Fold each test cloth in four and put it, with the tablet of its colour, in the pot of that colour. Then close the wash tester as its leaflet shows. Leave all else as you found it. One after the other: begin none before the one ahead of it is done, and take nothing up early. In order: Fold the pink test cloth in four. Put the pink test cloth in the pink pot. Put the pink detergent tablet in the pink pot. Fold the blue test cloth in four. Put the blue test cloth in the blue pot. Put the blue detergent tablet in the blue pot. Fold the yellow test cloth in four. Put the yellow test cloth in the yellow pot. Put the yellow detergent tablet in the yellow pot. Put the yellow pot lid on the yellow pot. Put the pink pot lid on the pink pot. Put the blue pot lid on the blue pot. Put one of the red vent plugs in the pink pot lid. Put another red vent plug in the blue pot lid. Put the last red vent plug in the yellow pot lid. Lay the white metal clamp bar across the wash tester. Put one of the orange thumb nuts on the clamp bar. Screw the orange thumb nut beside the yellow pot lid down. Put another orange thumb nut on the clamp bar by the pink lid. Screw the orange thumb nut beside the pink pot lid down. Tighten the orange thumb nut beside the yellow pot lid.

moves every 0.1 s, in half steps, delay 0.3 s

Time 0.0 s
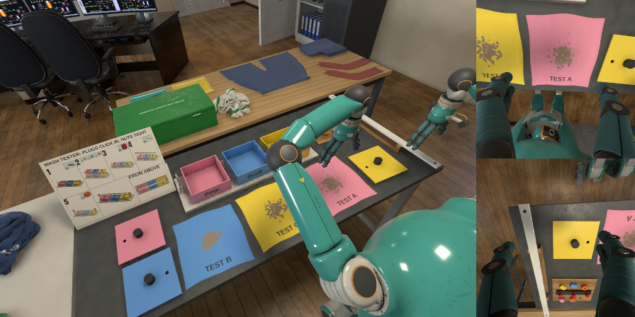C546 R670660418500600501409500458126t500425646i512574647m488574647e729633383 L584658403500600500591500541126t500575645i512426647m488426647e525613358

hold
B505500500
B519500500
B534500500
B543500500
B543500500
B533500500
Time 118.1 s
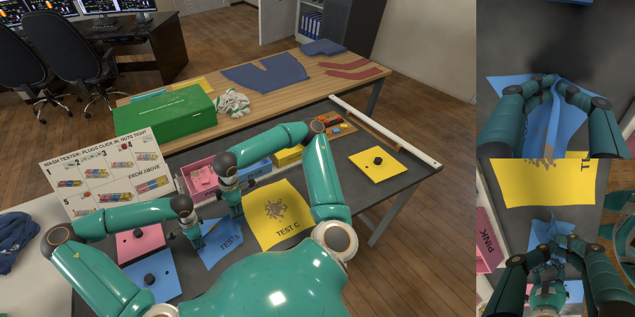C546 R486674359500600500542500409000t500496642i512505644m488504644e552624395 L449707350500600500455500589001t500510641i512492644m488492644e384632318

Li500498501m500498501
Lt500504501i500495501m500495501
Lt500506502i500491502m500492502
Lt500506502i500491502m500492502
Lt500506502i500492501m500492501
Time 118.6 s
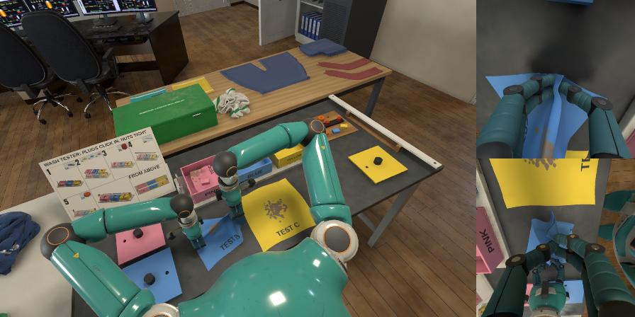C546 R486674359500600500542500409000t500496642i512505644m488504644e552624395 L449706350500600500455500589006t500514644i512490645m488490645e384632318

Li500493501m500493501
Lt500505501i500494501
Li500495501
Lt500499500i500501500m500501500
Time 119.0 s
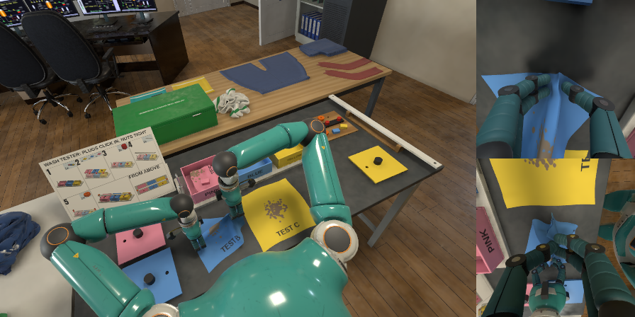C546 R486674359500600500542500409000t500496642i512505644m488504644e552624395 L450706350500600500455500589019t500518645i512483646m488482646e384632317

Lt500491497i500507498m500507498
Lt500482493i500514495m500514495
Lt500479491i500516494m500517494
Lt500488495i500510497m500510497
Lt500497500i500504500m500504500
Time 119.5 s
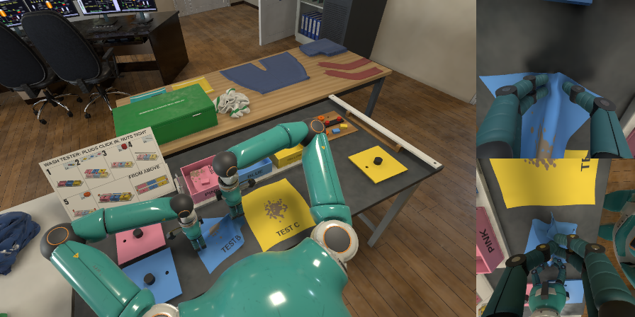C546 R486674359500600500542500409000t500496642i512505644m488504644e552624395 L449706350500600500455500589013t500515644i512484645m488484645e384632318

Lt500500501i500502500m500501500
Lt500506503i500498502m500497502
Lt500510504i500494502m500493502
Lt500509505i500495503m500494503
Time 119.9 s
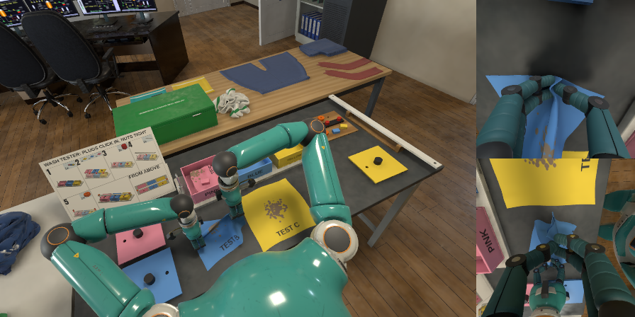C546 R486674359500600500542500409000t500496642i512505644m488504644e552624395 L449707350500600500455500589000t500505641i512491644m488492644e384632318

Lt500506503i500495503m500495503
Lt500505502i500496502m500497502
Li500496501
Lt500501501i500499501m500500501
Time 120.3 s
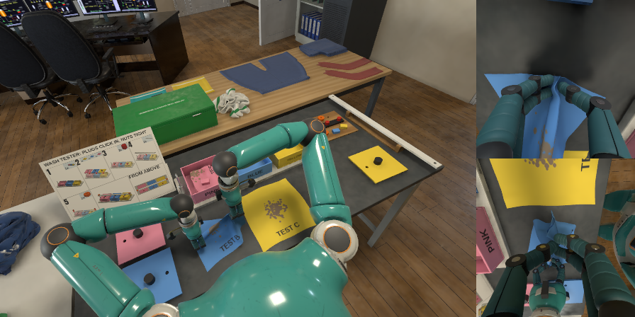C546 R486674359500600500542500409000t500496642i512505644m488504644e552624395 L449706350500600500455500589008t500513644i512488646m488487646e384632317

Lm500501500
Lt500495499i500504499m500504499
Lt500490496i500508497m500508497
Lt500487494i500510496m500510496
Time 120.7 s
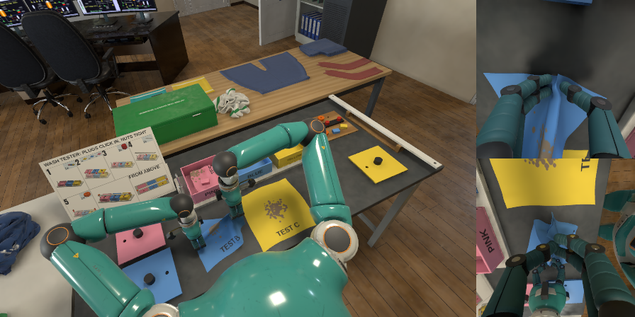C546 R486674359500600500542500409000t500496642i512505644m488504644e552624395 L449706350500600500455500589010t500514645i512487647m488487647e384632317

Lt500492496
Lt500497499i500504499m500503499
Lt500493497i500507498m500506498
Lt500490495i500509496m500508496
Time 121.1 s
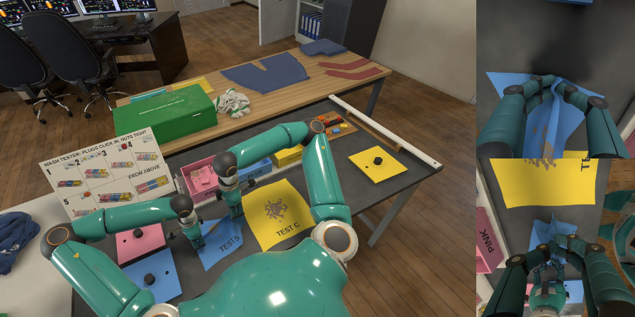C546 R486674359500600500542500409000t500496642i512505644m488504644e552624395 L449706350500600500455500589000t500507643i512492645m488493645e384632318

Lt500482490i500515493m500515493
Lt500472481i500524487m500522488
Lm500523488
Lt500472480i500524486m500523487
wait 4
L498498498
L494494496
L490486492
L489478487
L487472485
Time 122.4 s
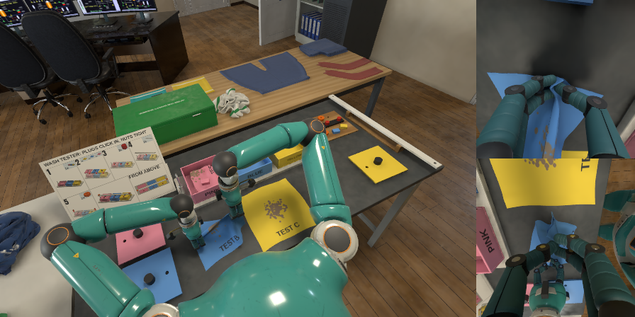C546 R486674359500600500542500409000t500496642i512505644m488504644e552624395 L449706350500600500455500589000t500506642i512493645m488495644e384632317

L485468483
L485466483
L485466483
L487466483
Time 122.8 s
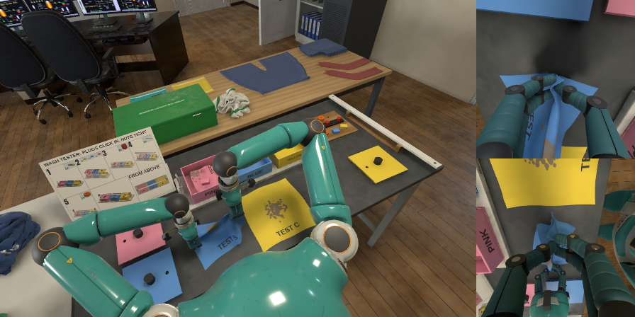C546 R486674359500600500542500409000t500496642i512505644m488504644e552624395 L446701347500600500455500589000t500506642i512493645m488495644e381629311

L489464485500502500500
L489462485
L489464485
L493462488500502500500
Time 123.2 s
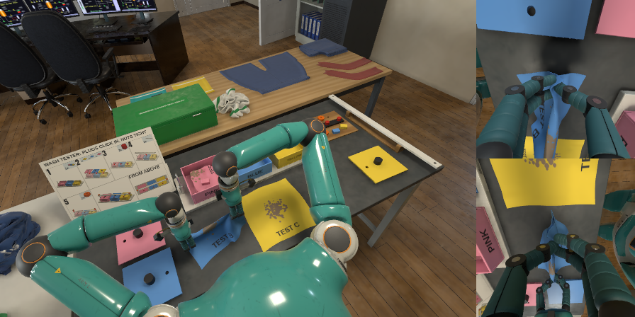C546 R486674359500600500542500409000t500496642i512505644m488504644e552624395 L443693343500600500455500589000t500506642i512493645m488495644e379626305

L494462490
L496462490498502500500e503480482
L496462490498502500500
L498464492
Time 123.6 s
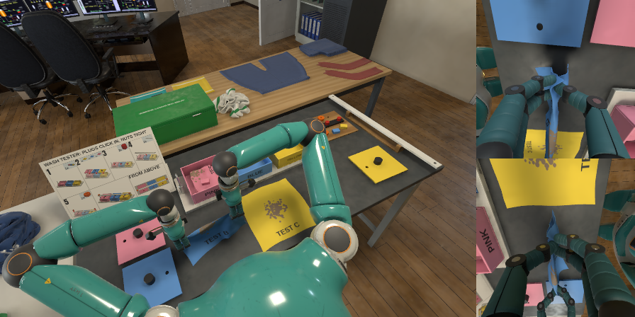C546 R486674359500600500542500409000t500496642i512505644m488504644e552624395 L441685340500600501456500590000t500506642i512493645m488495644e378624300

L498468494500502500500
L498478496
L500488498
L500494498
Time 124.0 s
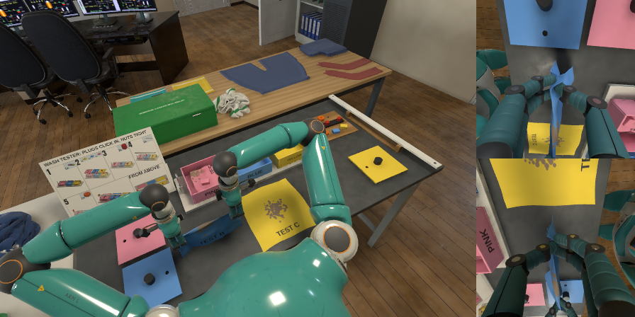C546 R486674359500600500542500409000t500496642i512505644m488504644e552624395 L441677338500600500457500591000t500506642i512493645m488495644e379620297

hold
hold
hold
hold
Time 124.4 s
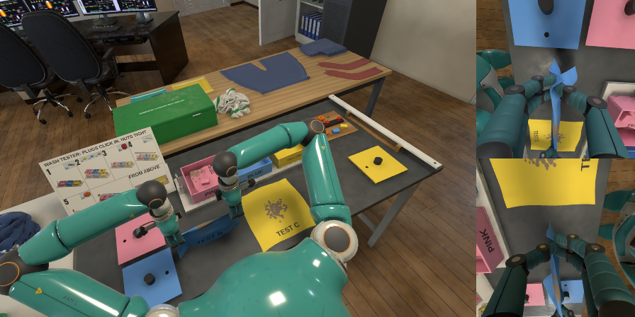C546 R486674359500600500542500409000t500496642i512505644m488504644e552624395 L441674338500600500458500591000t500506642i512493645m488495644e379620296

hold
hold
hold
hold
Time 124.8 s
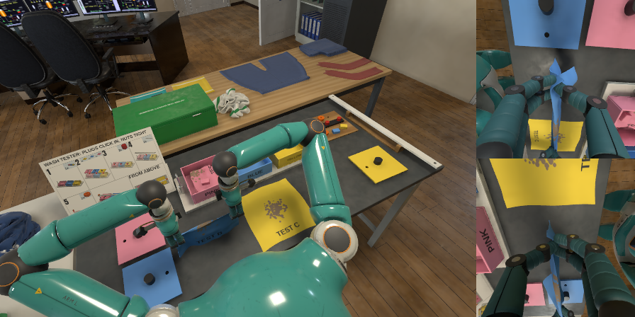C546 R486674359500600500542500409000t500496642i512505644m488504644e552624395 L441674338500600500458500591000t500506642i512493645m488495644e379620296

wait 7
R500500504 L498498504
R498498510 L496498510
R493494518 L491496518
R489492523 L489492523
R487492529 L487490529
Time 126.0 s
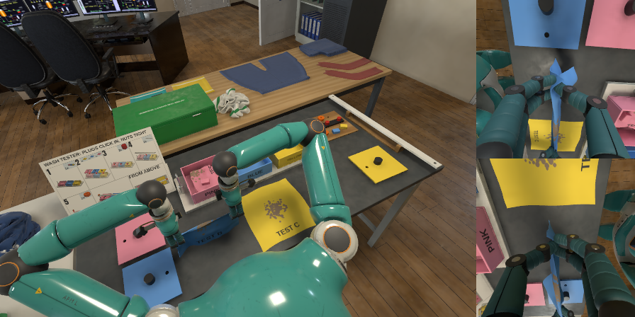C546 R486674360500600500542500409000t500496642i512505644m488504644e552625395 L441674338500600500458500591000t500506642i512493645m488495644e379620297

R484492533 L484492533
R484494535 L482494535
R484494535 L482494535
R484496535 L482496533
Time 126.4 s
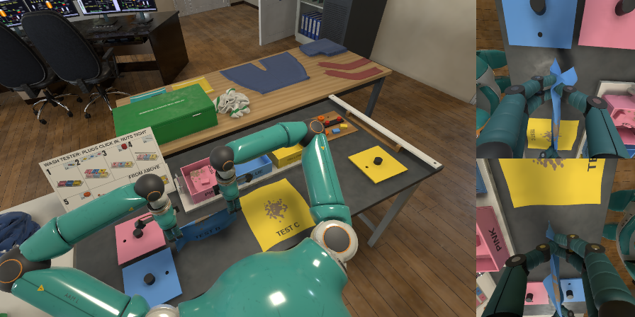C546 R484672365500600500542500409000t500496642i512505644m488504644e551626396 L438673344500600500458500591000t500506642i512493645m488495644e379621299

R484498535e494500500 L484496533
R484500537e494500500 L482498537
R482500539e492504502 L480502539
R482504543e488506501 L480504541
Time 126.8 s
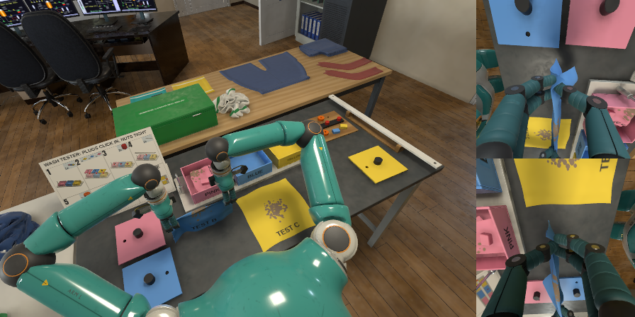C546 R480671373500600500542500409000t500496642i512505644m488504644e550627396 L434672352500600500458501591000t500506642i512493645m488495644e380622302

R482506545 L480506543
R482508543 L480506543
R482508541 L480508541e507502516
R484510535 L482510533
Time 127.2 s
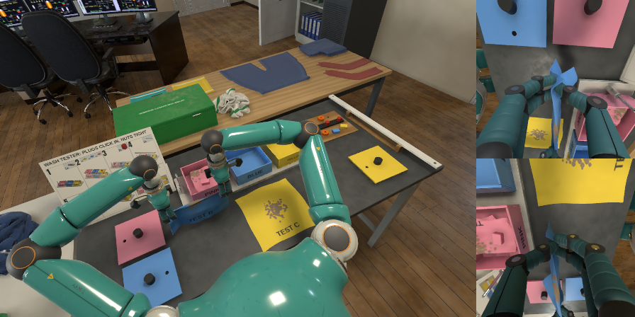C546 R476671382500600499542500409000t500496642i512505644m488504644e548628396 L430672361500600499458501591000t500506642i512493645m488495644e381623306

R489512527 L487510525
R495514512 L493512512
R502516498 L500516498
R509522482 L507522482
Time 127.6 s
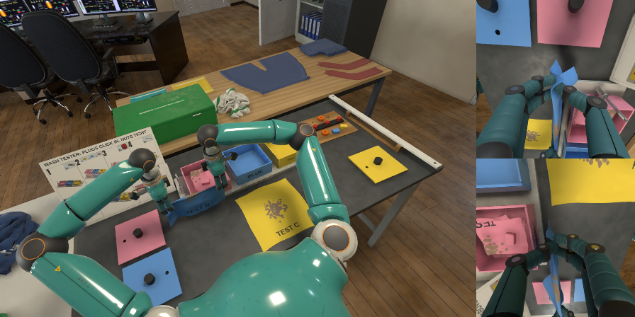C546 R472673390500600499542500409000t500496642i512505644m488504644e545630397 L427674369501600499458501591000t500506642i512493645m488495644e383624309

R513526473 L513526471
R516528469 L516526469
R516526469 L514526469
R516524469 L514526469
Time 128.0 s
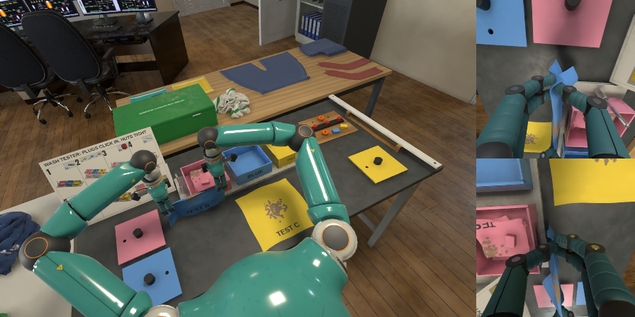C546 R473677389500600500542500409000t500496642i512505644m488504644e547632398 L427678367500600500458500591000t500506642i512493645m488495644e381625308

R513524471e510500500 L514524469
R515524471 L513524471
R516524469 L513524471
R513524471 L513522471
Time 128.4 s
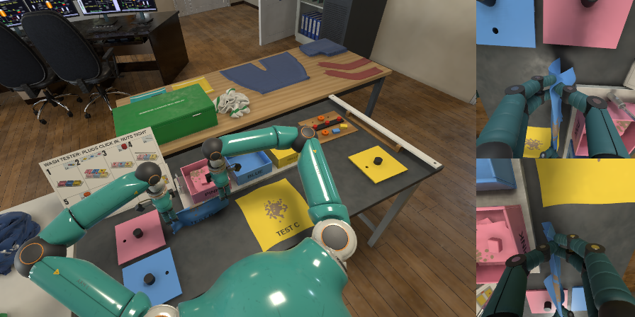C546 R476683382500600500542500409000t500496642i512505644m488504644e549634398 L430684361500600500458500591000t500506642i512493645m488495644e379627306

R513524473 L513524471e494500490
R513524473 L511526471e496498490
R513526473 L511526473
R513528473 L511524473
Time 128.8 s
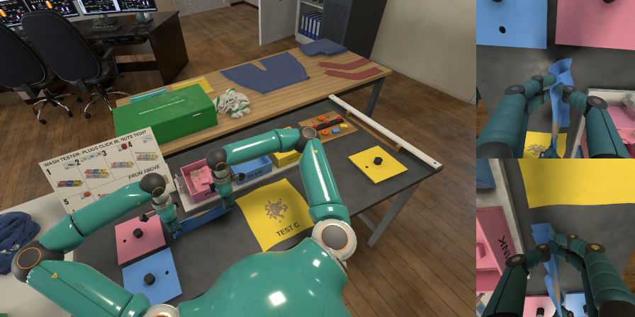C546 R479688376500600500542500409000t500496642i512505644m488504644e550635399 L433689355500600500458500591000t500506642i512493645m488495644e378628304

R513526475 L511526473
R513526475 L511528475
R513526473 L513526475
R513526473 L513526473
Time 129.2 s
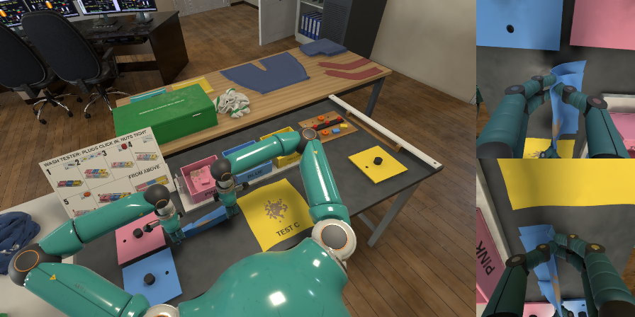C546 R481694370500600500542500409000t500496642i512505644m488504644e551637399 L436694349500600500458500591000t500506642i512493645m488495644e377629303

R511526475 L511526473
R511522477 L511522477
R511518478 L509518478
R509514484 L507514484
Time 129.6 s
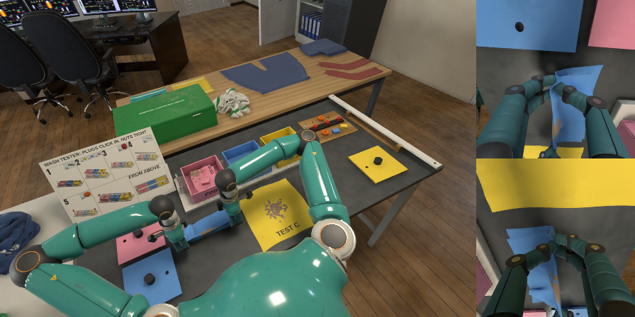C546 R484700364500600500542500409000t500496642i512505644m488504644e550640400 L439700343500600500458500591000t500506642i512493645m488495644e377631303

R504510490 L504508492
L502504496
hold
hold
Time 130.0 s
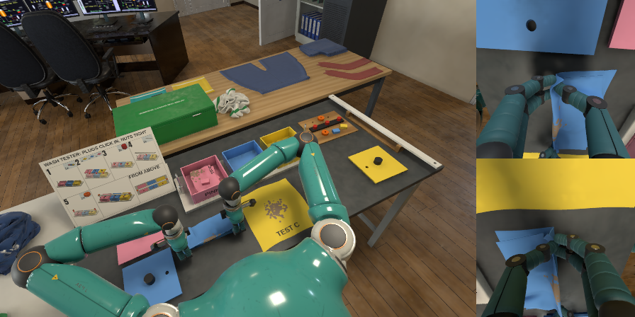C546 R486704360500600500542500409000t500496642i512505644m488504644e550642400 L440704339500600500458500591000t500506642i512493645m488495644e376632303

hold
Rt500524483i500480489m500480489 Lt500476483i500521488m500519489
Rt500509494i500493496m500494496 Lt500490494i500508496m500506497
Rt500490501i500509501m500510501 Lt500508502i500493501m500491502
Rt500483503i500515502m500516502 Lt500515503i500487502m500485502
Rt500482504i500516503m500517503 Lt500517503i500486502m500484502
Rt500489503i500509502m500510502 Lt500511502i500491501m500490501
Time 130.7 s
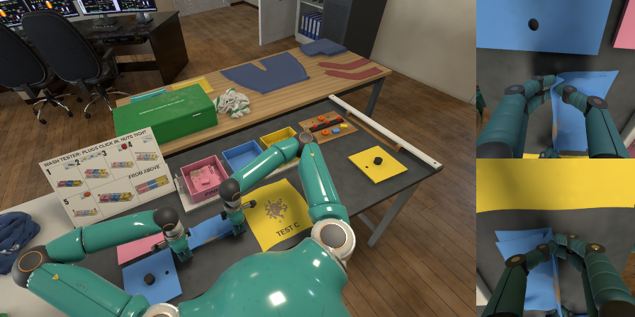C546 R486704360500600500542500409000t500494642i512507644m488506644e549642400 L440704339500600500458500591000t500507642i512492645m488493644e376632303

Rt500497501m500503501 Lt500503501m500497501
Li500499500
R500498498 L500498498t500496499i500503499m500503499
R502496494 L502496494t500491497i500508498m500507498
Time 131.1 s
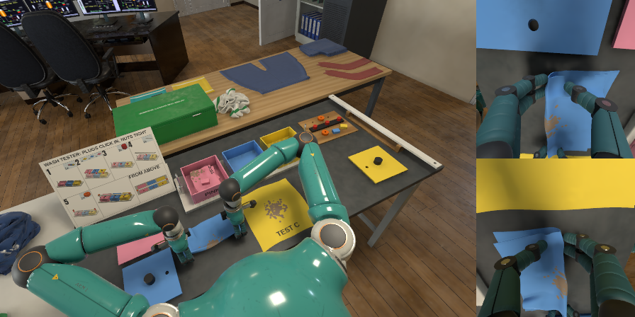C546 R486704360500600500542500409025t500478646i512520647m488520647e550642400 L440704339500600500458500591025t500522646i512479646m488479647e376632303

R502496494 L502496494t500490497i500508498m500508498
Lt500495498i500505499m500504499
Lt500507502i500495501m500495501
Li500494502
hold
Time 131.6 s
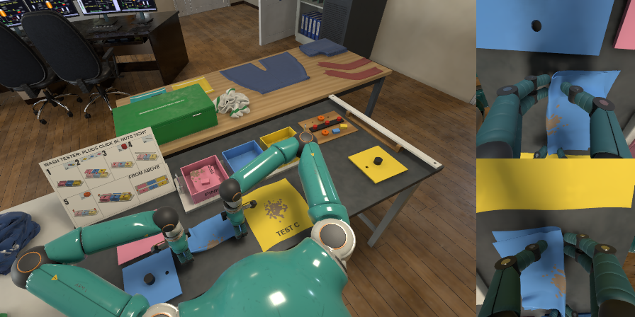C546 R486703359500600500542500409025t500478646i512521647m488520647e549641400 L441704338500600500458500591010t500513643i512486645m488485645e376632303

Li500497501m500498501
R502498498
R502490496e498486496 L500498500i500499500
R502478496 L502492498
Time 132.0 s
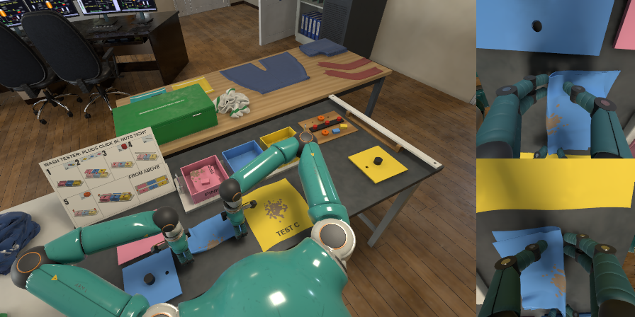C546 R486703359500600500542500409025t500478646i512521647m488520647e549641400 L441704338500600500458500591023t500521645i512481646m488480646e376632303

R502468494 L502488498
R500466494500504500500 L500484498
R498470498500516498500 L498480500
R492476502500524498500 L498480498
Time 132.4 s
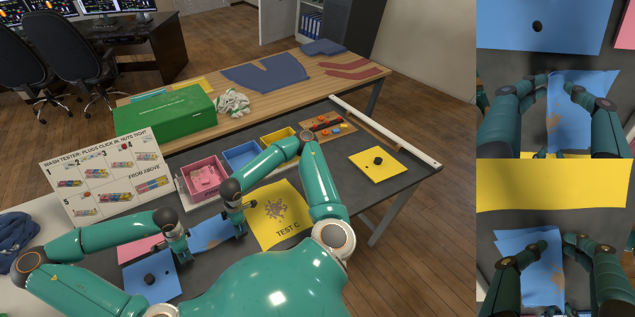C546 R487700359500600500542500409025t500478646i512521647m488520647e550638399 L441703338500600500458500591024t500521645i512480647m488480647e376631302

R484482501500530500500 L498480498
R478486503500532500500 L498480498
R472486505500532500500 L498482500
R470488505500532500500e476486493 L498482500
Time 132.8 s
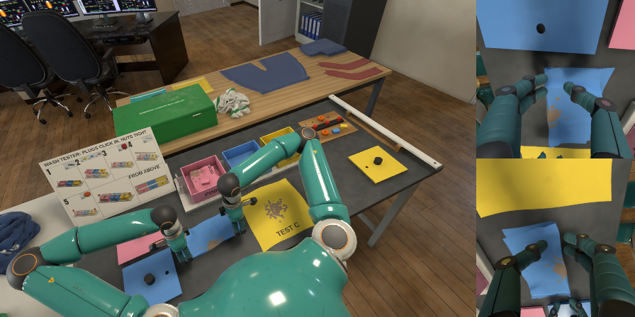C546 R486694358500600500530500404025t500479646i512521647m488520647e548634398 L441699337500600500458500591024t500521645i512480647m488480647e376629301

R468490502500532500500e476484493 L496482500
R468492502500532500500e474488493 L494482500
R470496503500532500500e474492493 L494482500
R474498503500532500500 L494484500
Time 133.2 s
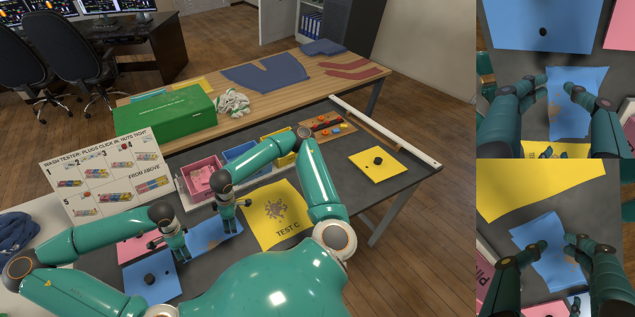C546 R480691359500600500505500400025t500479646i512521647m488520647e543632397 L440694337500600500458500591024t500521645i512480647m488480647e376628299

R478498503500532500500 L492484500
R480500503500532500500 L492482500
R480504501500532500500 L490482500
R480504501502532500500 L488484499
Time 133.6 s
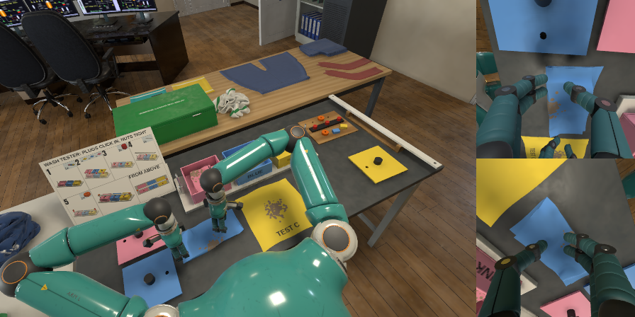C546 R473690359500600500481500402025t500479646i512521647m488520647e538630396 L439691337500600500458500591024t500521645i512480647m488480647e376627297

R480504501502532500500 L488484499e499490484
R480506501500532500500 L488484499t500499500i500501500m500501500
R482508501500532500500 L488484501
R482508499500532500500e484494493 L486484501
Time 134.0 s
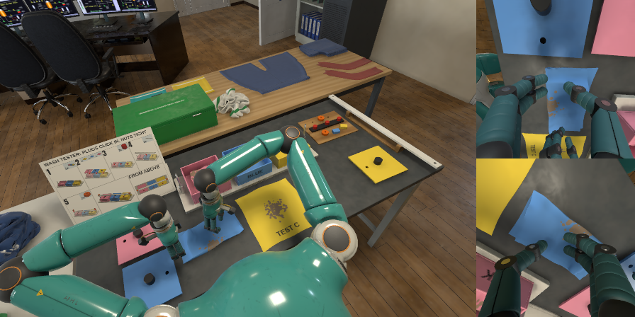C546 R469691360500600500457500410025t500479646i512521647m488520647e534630395 L437687337500600500458500591024t500521645i512480647m488480647e375625294

R480508499500532500500e484494493 L484484501
R482510501500532500500e486498495 L484486499
R484514501500532500500e486500495 L484486499
R484516499500532500500 L482486501
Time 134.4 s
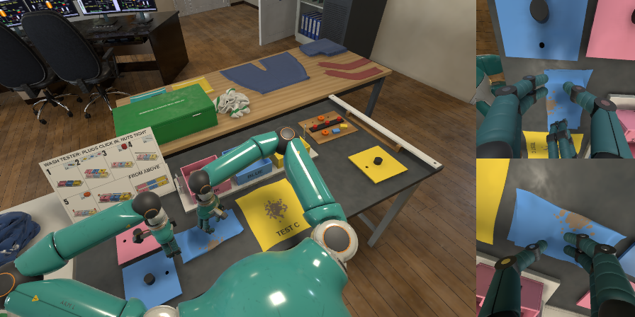C546 R465692360500600500437500423025t500479646i512521647m488520647e531629393 L434683337500600500458500591022t500520645i512481646m488481647e375625290

R484516499500532500500 L482486501
R484516499500530500500 L482486501
R488516499500526500500 L484488501
R490514500500520500500 L486492501
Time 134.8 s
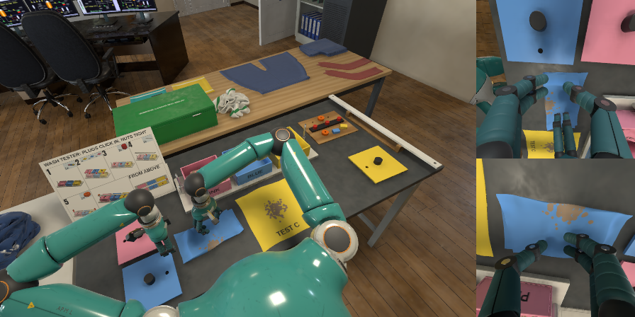C546 R461695360500600500420500441025t500479646i512521647m488520647e527629392 L430680337500600500458500591022t500520645i512481646m488481647e374625287

R494510500500514500500 L492494500
R496504500500508500500 L496498500
hold
R500500500
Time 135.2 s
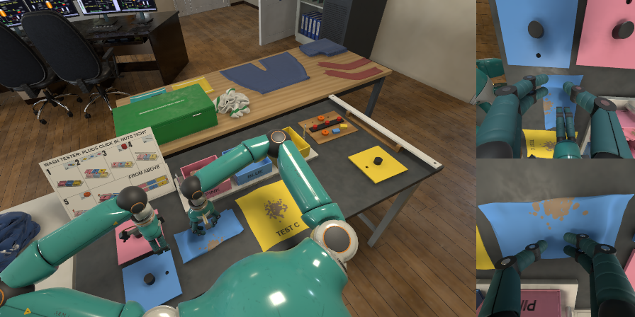C546 R458699360501600500410500456025t500479646i512521647m488520647e525631392 L427678337500600500458500591022t500520645i512481646m488481647e373625285

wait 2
R500506498
R500512498
R500514496
R500514496
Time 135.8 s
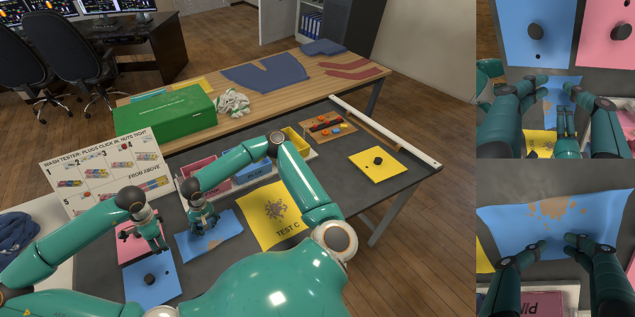C546 R458699360500600500409500458025t500479646i512521647m488520647e525631392 L426678337500600500458500591022t500520645i512481646m488481647e373625285

R500514498
R500514498
R500514498
R500514498
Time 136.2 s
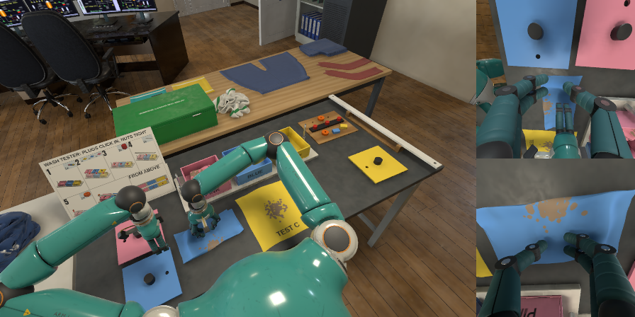C546 R458702359500600500409500458025t500479646i512521647m488520647e524633392 L426678337500600500458500591022t500520645i512481646m488481647e373625285

R500512496e496498498
R500512496
hold
R500510498500500500500i500499500m500501500
